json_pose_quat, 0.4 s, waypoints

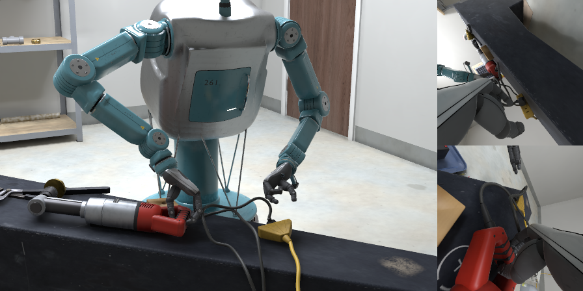R 529 -288 457, 34 -32 -88, 50 86 -12, 26, tips 16 25 124, 21 66 125, 4 66 125. L 494 62 446, 94 -15 -30, 17 99 3, 26, tips 15 -18 125, 15 -76 125, 6 -44 74. Camera 1961 -900 1101, -86 43 -27, 45 89 0
{"right": {"position": [0.529, -0.288, 0.457], "rotation": [0.211, 0.240, 0.940, -0.116], "gripper": 0.026, "thumb": [0.016, 0.025, 0.124], "index": [0.021, 0.066, 0.125], "middle": [0.004, 0.066, 0.125]}, "left": {"position": [0.494, 0.062, 0.446], "rotation": [0.591, 0.076, 0.803, -0.037], "gripper": 0.026, "thumb": [0.015, -0.018, 0.125], "index": [0.015, -0.076, 0.125], "middle": [0.006, -0.044, 0.074]}}

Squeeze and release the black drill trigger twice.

{"right": {"position": [0.528, -0.290, 0.456], "rotation": [0.211, 0.240, 0.940, -0.118], "gripper": 0.011, "thumb": [0.023, 0.079, 0.092], "index": [0.019, 0.023, 0.103], "middle": [0.005, 0.040, 0.114]}, "left": {"position": [0.494, 0.062, 0.445], "thumb": [0.015, -0.019, 0.125], "index": [0.015, -0.075, 0.126], "middle": [0.007, -0.044, 0.074]}}
